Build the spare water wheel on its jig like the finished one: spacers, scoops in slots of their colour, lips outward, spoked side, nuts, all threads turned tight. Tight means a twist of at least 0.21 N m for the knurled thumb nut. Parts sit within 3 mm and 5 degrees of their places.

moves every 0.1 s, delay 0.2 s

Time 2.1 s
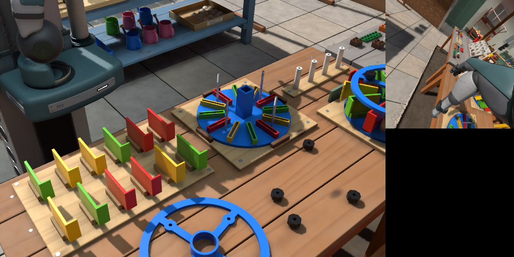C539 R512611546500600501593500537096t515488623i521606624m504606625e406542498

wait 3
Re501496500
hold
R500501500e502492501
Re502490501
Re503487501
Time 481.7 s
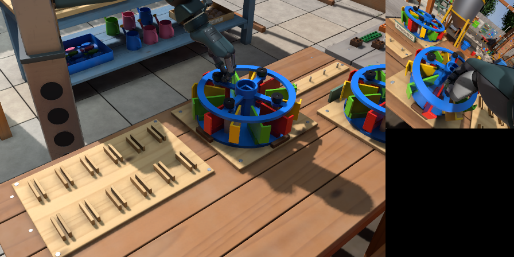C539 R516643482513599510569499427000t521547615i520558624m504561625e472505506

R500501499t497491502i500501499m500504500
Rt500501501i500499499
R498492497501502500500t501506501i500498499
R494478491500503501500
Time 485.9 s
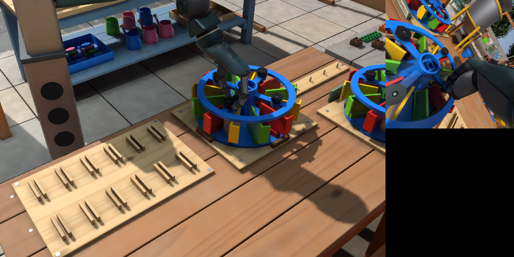C539 R518643455493599490583500444002t519544620i520553622m498569627e469510497

R495499494507514494500
R495499494507514494500
R492499492507515493500t500525486i499482491m503477491
R490499492507515493500t500523487
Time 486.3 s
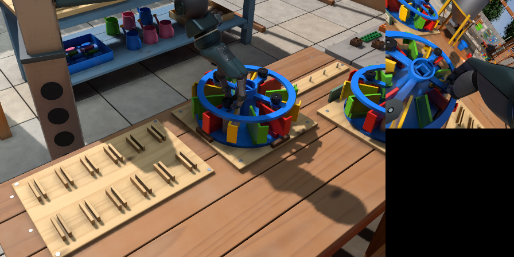C539 R519643455500600500572500431000t520545620i520552623m502569627e469510496

R490499493506515493500
R490499494506514493500t499524487m502478492
R491499494504509496500
hold
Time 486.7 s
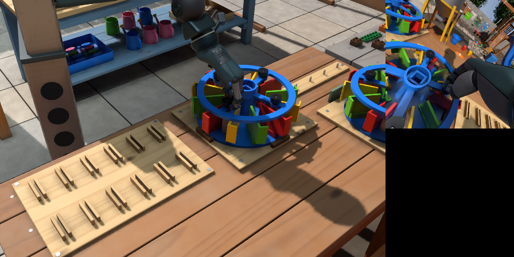C539 R519643454512599507557499418000t522545620i521551623m504568627e468510495

Rt499526486i499483491
Rm500477491
hold
Ri499483490
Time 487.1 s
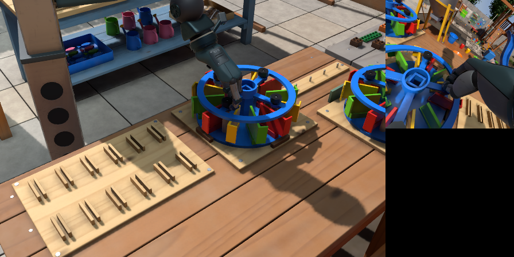C539 R519643454514599508554499416000t522544621i521550623m505568627e468510495

Rm501477491
R497499498500500500500t498526485
hold
Rt498526485
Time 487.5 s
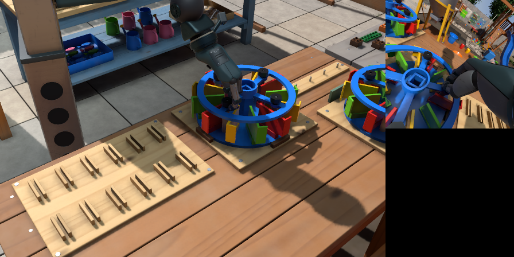C539 R519643454514599508555499416000t522545621i520550623m503567627e468510495

R496499499m502479492
R496500501501501500500t496522487i499481490
Ri499481490
R499499500500500500500i499481490m502483492 B500500500
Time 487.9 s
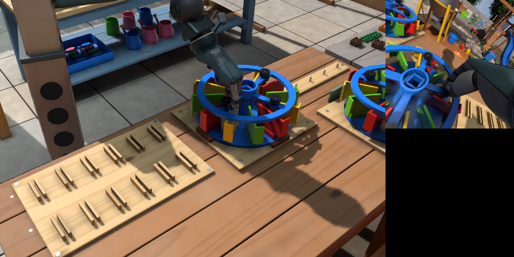C539 R519643453514599508555499416000t525549619i520551623m503561626e468510495

Rt495521486
Ri497480490m501484493
R498499503t495519486m500485493
Rt498518487i497480490
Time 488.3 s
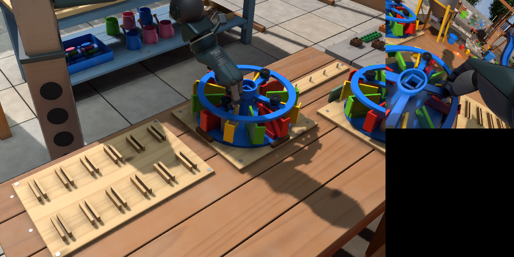C539 R519643452515599508555498416000t526549619i522554625m505558626e468510494

Rt498513490i495484492m501489494
Rt494494499i496499499m500501498
Rt491473504i500520504m500513500
Rt492468504i503523504
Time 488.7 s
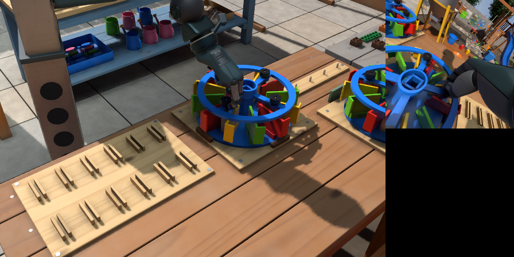C539 R519642452515599508555498416000t525550617i517553624m504558626e468510495

Rt492471505i503522502m500514499
R498502500t492477504i501509500m500507500
Rt497493502i501502499
Rt499500501i500499499
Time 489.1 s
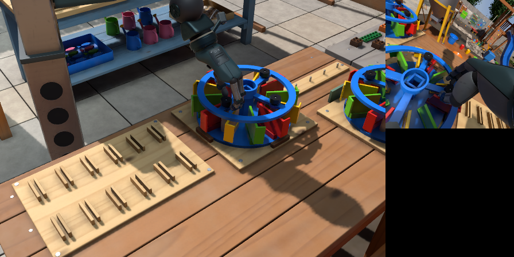C539 R519642453515599508555499416039t517520621i520576627m504572625e468510495

R497500499500498503500t501504501i500498499m500499500
R493500499497492507500t501504501
R494500500494487509500
R498500501493485509500i500499500
